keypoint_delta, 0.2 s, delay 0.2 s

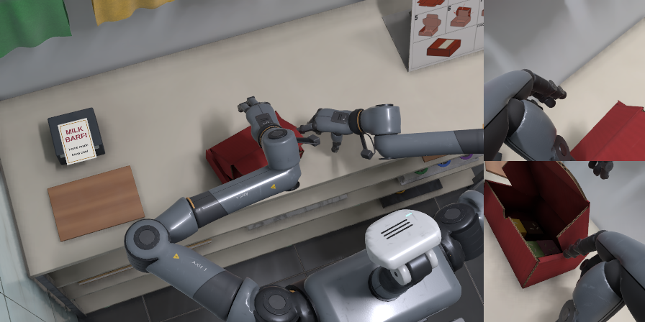R 306 1717 698, -23 97 -6, -91 -19 37, 72, tips 17 -12 122, 29 109 122, 6 44 75, -13 40 67. L 152 1591 674, -3 99 10, 32 11 -94, 96, tips 16 13 122, 29 -106 124, 6 -107 125, -18 -107 121. Base. Camera 1779, 6 94 34, 100 -6 0

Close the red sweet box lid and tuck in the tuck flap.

R499506502493496503520505493t500500500i499489503m500500499r500500500 L516575456503504527468489499t501501500i500499500m500500500r500500500 B500500500
